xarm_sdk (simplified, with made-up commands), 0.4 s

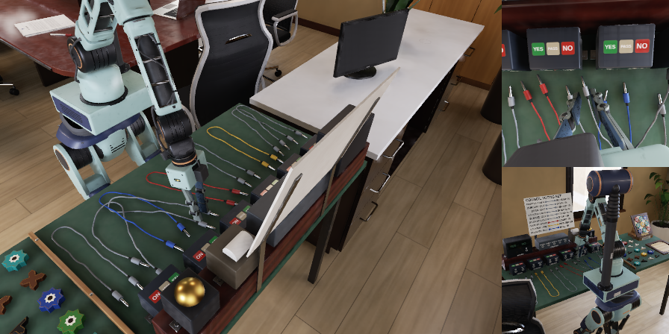R 522 -81 65, 17 4 -98, 23 -97 0, 23. Base. Camera 1016 -535 833, -43 60 -67, 79 61 3
arm.set_servo_cartesian([522.1, -81.1, 64.8, -180.0, -10.1, 13.3])
arm.set_gripper_position(139)
base.move(0.0, 0.0, 0.0)

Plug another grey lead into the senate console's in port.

arm.set_servo_cartesian([518.7, -81.0, 25.9, -179.8, -10.0, 12.1])
base.move(-0.1, 0.0, 0.0)
